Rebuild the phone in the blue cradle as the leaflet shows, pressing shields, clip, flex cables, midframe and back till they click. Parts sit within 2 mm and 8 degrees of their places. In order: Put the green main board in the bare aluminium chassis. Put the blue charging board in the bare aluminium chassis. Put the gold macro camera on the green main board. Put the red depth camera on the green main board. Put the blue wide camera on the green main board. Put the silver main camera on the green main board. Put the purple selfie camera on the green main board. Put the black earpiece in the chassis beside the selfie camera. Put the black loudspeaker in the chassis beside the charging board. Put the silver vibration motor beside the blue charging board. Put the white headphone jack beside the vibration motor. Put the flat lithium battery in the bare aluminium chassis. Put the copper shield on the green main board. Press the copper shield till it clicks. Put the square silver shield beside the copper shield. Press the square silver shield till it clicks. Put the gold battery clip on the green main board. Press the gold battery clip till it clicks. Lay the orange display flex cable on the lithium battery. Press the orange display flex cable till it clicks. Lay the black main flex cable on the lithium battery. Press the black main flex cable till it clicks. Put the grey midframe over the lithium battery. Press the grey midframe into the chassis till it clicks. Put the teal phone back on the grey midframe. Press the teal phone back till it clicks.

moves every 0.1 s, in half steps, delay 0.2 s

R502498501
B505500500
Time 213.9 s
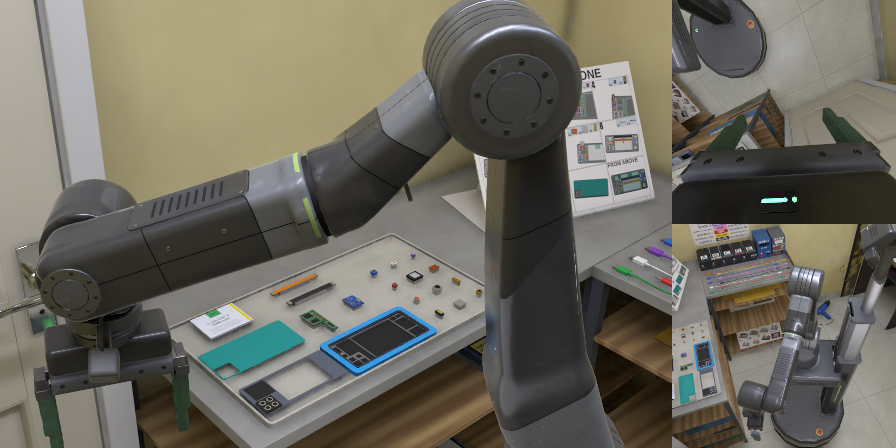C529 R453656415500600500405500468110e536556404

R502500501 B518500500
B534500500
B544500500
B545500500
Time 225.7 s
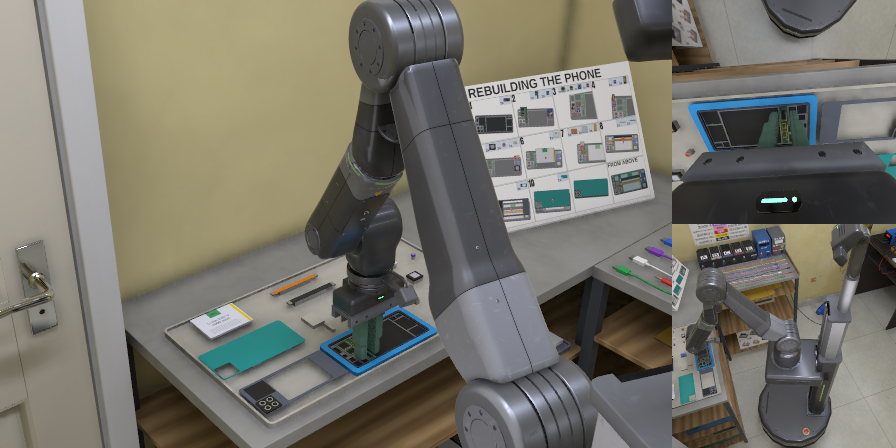C529 R519716530500600500424500435016e525575486

R496482533500456500500
R496488548500438500500
R495492556500430500500
R495494556501426498500
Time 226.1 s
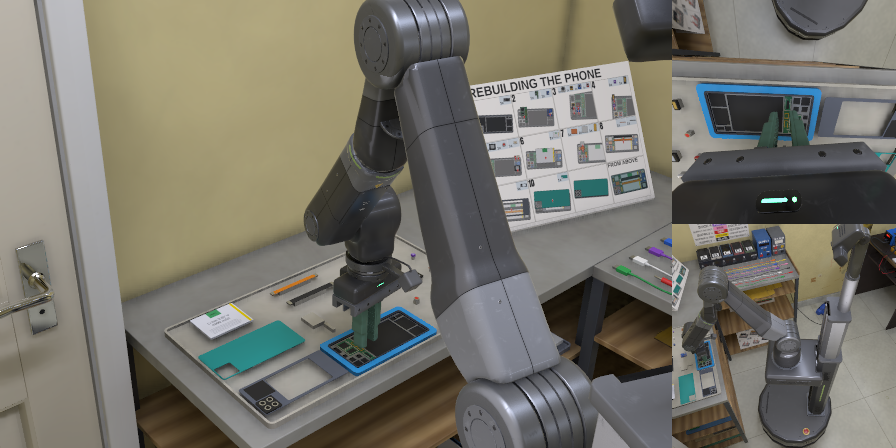C529 R519712534500600500437500422016e526575486

R494498555501424498500
R493498557500424500500
R494498560500426500500
R495500558502426501500
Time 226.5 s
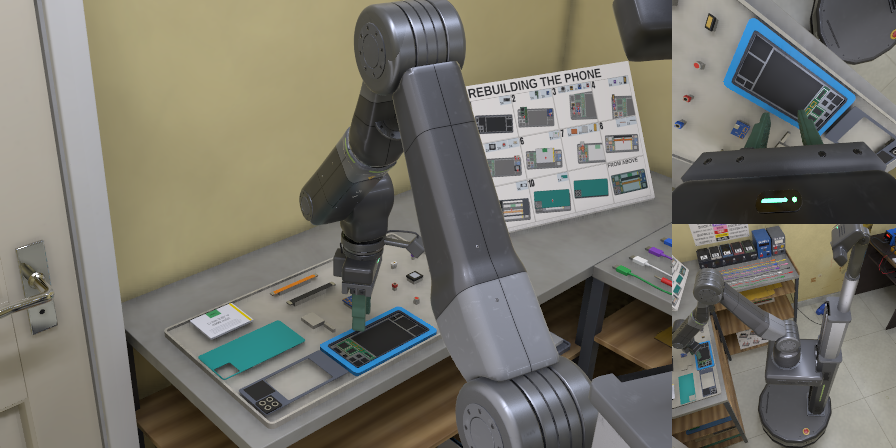C529 R517711549500600500494500400039e526580493

R494502555502426501500
R493502551500432500500
R496506537500450500500
R498506523500470500500
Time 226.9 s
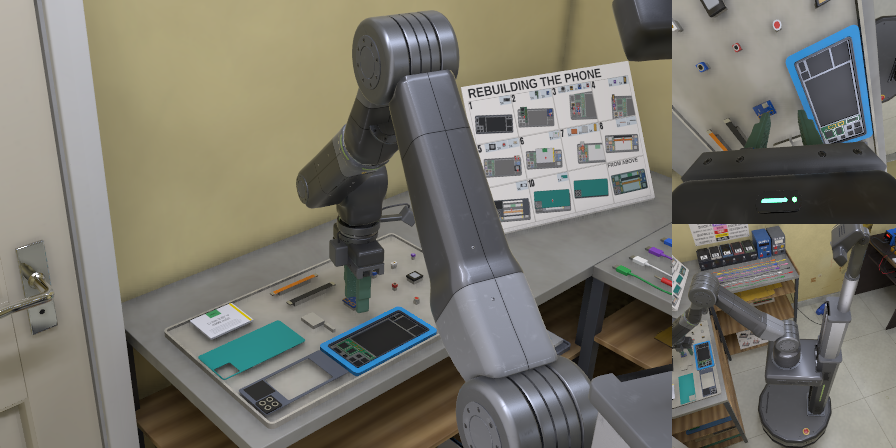C529 R515712562500600500548500412039e526586500

R499502508502486501500
R500500500
R501498498500500500500
hold
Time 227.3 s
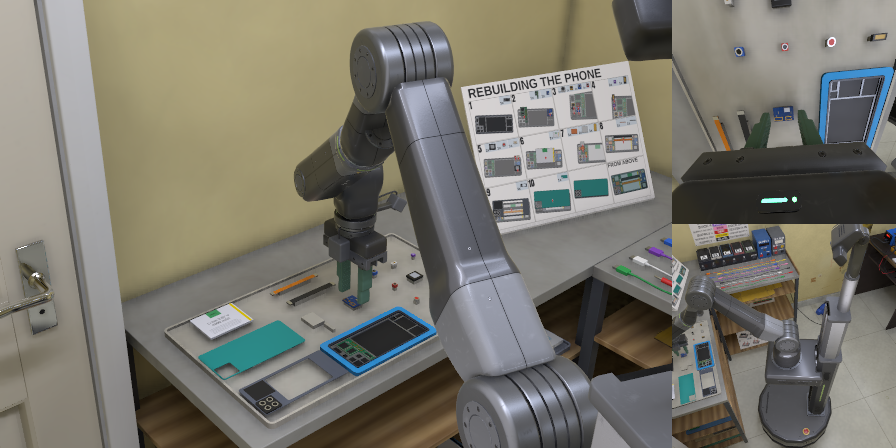C529 R515713566500600500565500424039e525588501

R501500498
hold
hold
hold
R501506498
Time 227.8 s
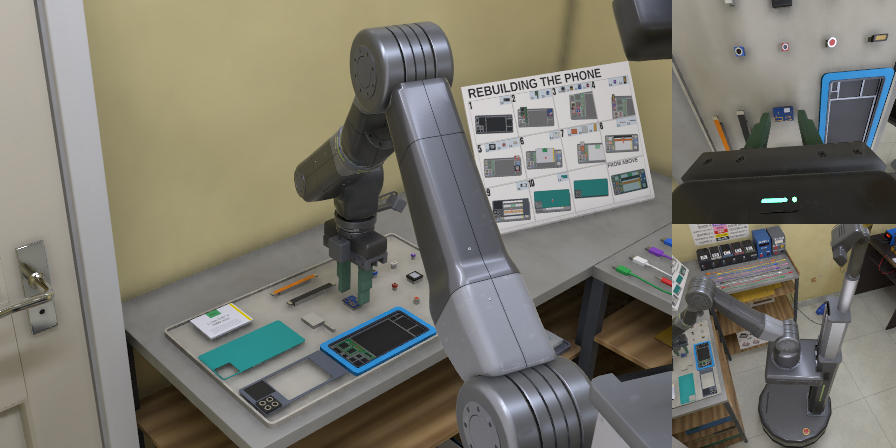C529 R515713566500600500565500424039e525588502

R500514500
R500516500
R500510500
hold
hold
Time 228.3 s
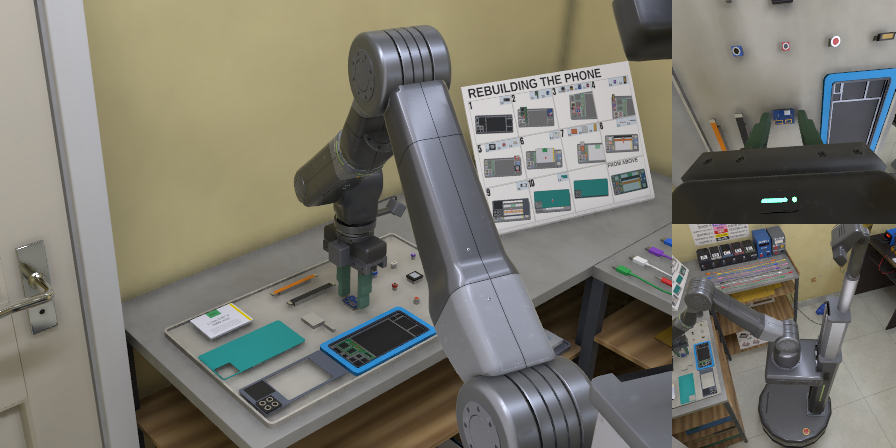C529 R515715566500600500565499424039e525590503

R501498498502500501490
hold
R501498498500500500500
hold
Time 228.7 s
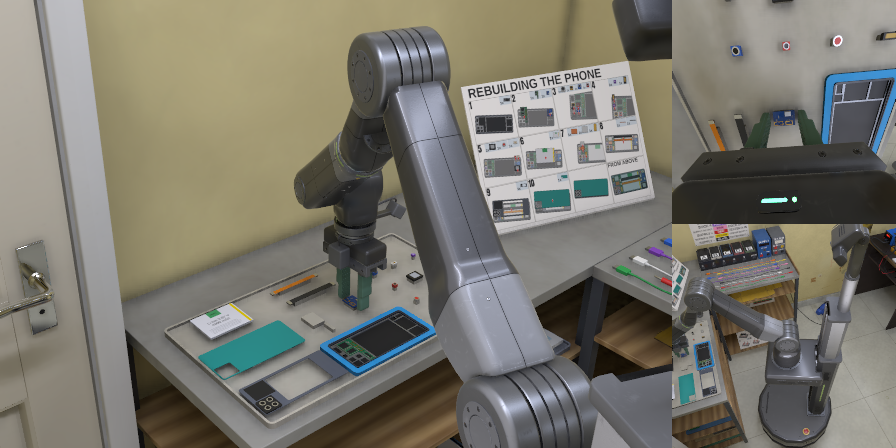C529 R515716566500600500565500424039e525590503

hold
hold
R501492498
R501486496
R512482492
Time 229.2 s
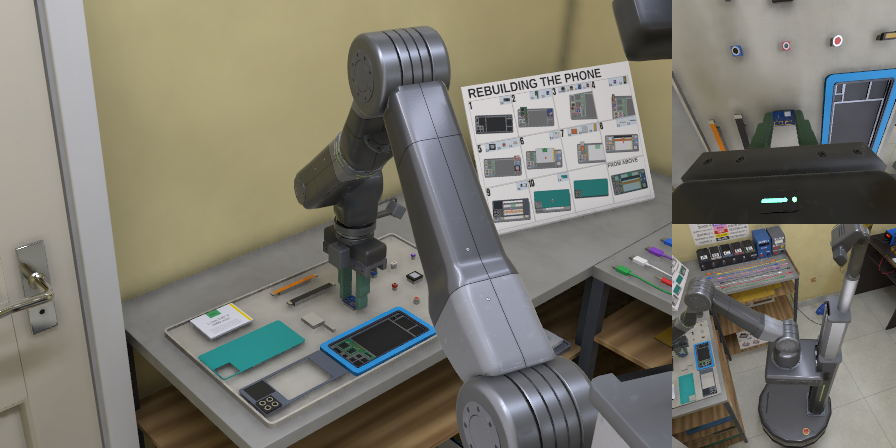C529 R515716566500600500565500424030e525590503

R527482485
R551484473
R571488461
R582496454
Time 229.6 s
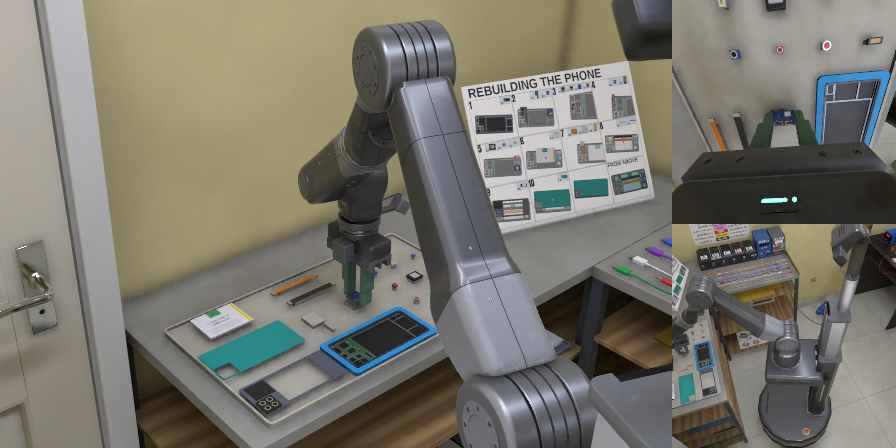C529 R519712564500600500565500424030e529585500

R579506456
R560514467
R536518480
R516512491
